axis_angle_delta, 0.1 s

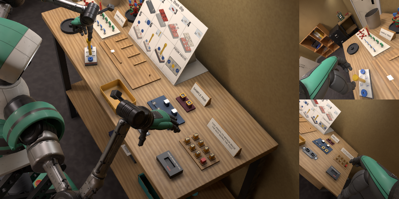R 365 -472 262, 0 0 -100, 100 0 0, 96, tips 15 -12 123, 21 106 124, 4 106 125, -13 107 122, -28 104 102. L 518 225 135, 0 1 -100, -4 -100 -1, 35, tips 15 -22 124, 24 -71 126, 6 -72 125, -10 -40 66, -21 -39 60. Base. Camera -129 -1064 1292, 41 52 -75, 79 -61 1

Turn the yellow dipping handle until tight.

right position: 0.0 0.0 -0.1
left position: -0.1 -0.2 -0.2; rotation: 0.01 0.02 1.00 27.9; gripper: 3.5; thumb: 0.0 0.0 0.0; index: 0.0 0.0 0.0; middle: 0.0 0.1 0.0; ring: 0.0 0.0 0.0; little: 0.0 0.0 0.0
base: 0.0 0.0 0.0
